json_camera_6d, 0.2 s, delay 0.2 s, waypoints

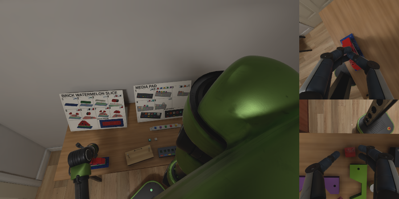R 373 314 899, 6 87 49, -97 16 -17, 44, tips 0 -31 145, 12 30 146, -12 30 147. L -358 349 795, -38 60 70, 42 -56 71, 0, tips 0 3 143, 12 -3 146, -12 -4 144. Base. Camera 1814, 0 -61 -79
{"right": {"position": [0.373, 0.314, 0.899], "rotation": [0.221, 0.465, -0.857, -0.973, 0.159, -0.165], "gripper": 0.044, "thumb": [0.000, -0.031, 0.145], "index": [0.012, 0.030, 0.146], "middle": [-0.012, 0.030, 0.147]}, "left": {"position": [-0.358, 0.349, 0.795], "rotation": [-0.820, -0.571, 0.042, 0.425, -0.556, 0.714], "gripper": 0.000, "thumb": [0.000, 0.003, 0.143], "index": [0.012, -0.003, 0.146], "middle": [-0.012, -0.004, 0.144]}, "base": [0.000, 0.000, 0.000]}

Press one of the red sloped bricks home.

{"right": {"position": [0.373, 0.314, 0.898], "rotation": [0.221, 0.465, -0.857, -0.973, 0.159, -0.165], "gripper": 0.044, "thumb": [0.000, -0.032, 0.145], "index": [0.012, 0.029, 0.146], "middle": [-0.012, 0.030, 0.147]}, "left": {"position": [-0.357, 0.350, 0.794], "rotation": [-0.820, -0.571, 0.038, 0.422, -0.558, 0.715], "gripper": 0.000, "thumb": [0.000, 0.006, 0.144], "index": [0.012, -0.003, 0.146], "middle": [-0.012, -0.007, 0.146]}, "base": [0.000, 0.000, 0.001]}
